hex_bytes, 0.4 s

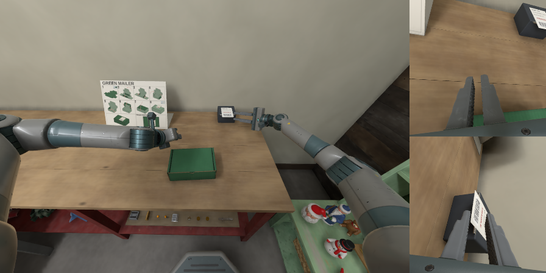R 200 503 724, -74 28 61, 0 -91 42, 26. L -139 480 504, 25 66 71, 93 -38 2, 12. Base. Head 0 43. Camera 598, 0 69 73, 100 0 0

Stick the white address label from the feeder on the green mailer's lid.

7F67DC959800800800CC8800800800800800800E7E800800800800800
